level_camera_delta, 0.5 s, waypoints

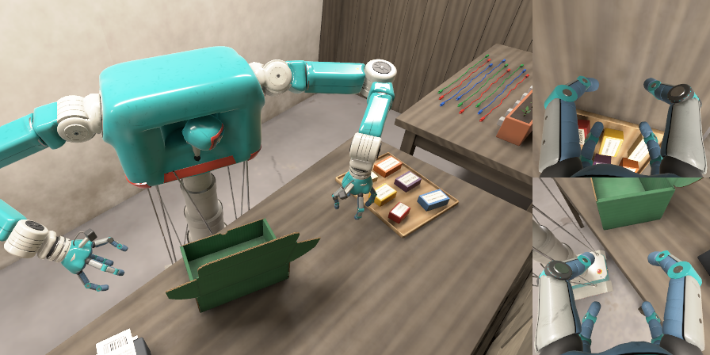R -413 805 541, 70 71 10, -38 49 -78, 91, tips 0 -52 123, 53 0 123, 0 53 123, -53 0 123. L 246 792 744, -1 100 0, -99 -1 -11, 80, tips 0 46 123, 46 0 123, 0 -47 123, -47 0 123. Base. Camera 1676, -1 67 74, 100 2 0

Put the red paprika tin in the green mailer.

R500500500t500500500i501500500m500500500r500500500 L577496519500420499501t500500500i501500500m500500500r500500500 B502500500
